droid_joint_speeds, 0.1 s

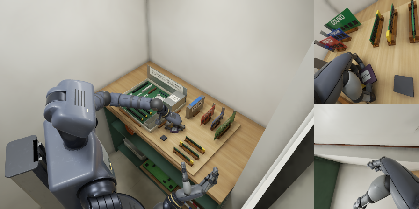R joints -20 4 1 140 114 -5 16, 422 -193 340, 44 58 68, 82 -57 -5, 96, tips 15 -12 123, 21 106 124, 4 106 125, -13 107 122, -28 104 102. L joints 30 48 -42 104 49 -58 10, 537 220 8, 0 0 -100, -87 49 0, 27, tips 16 -18 107, 16 -77 107, 7 -44 64, -10 -41 57, -21 -41 52. Torso joints 683. Base. Camera 140 -502 1088, 26 64 -72, 92 -39 -2

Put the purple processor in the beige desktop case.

[0.01, 0.00, 0.00, -0.02, 0.00, 0.00, 0.00, 0.00, 0.000, 0.000, 0.000, 0.000, 0.000, 0.000, 0.000, 0.000, 0.000, 0.000, 0.000, 0.000, 0.000, 0.000, 0.000, 0.13, 0.02, 0.04, 0.09, 0.09, -0.19, 0.04, 0.87, 0.000, 0.000, 0.000, 0.000, 0.000, 0.000, 0.000, 0.000, 0.000, 0.000, 0.000, 0.000, 0.000, 0.000, 0.000, 0.001, 0.000, 0.000, 0.00]
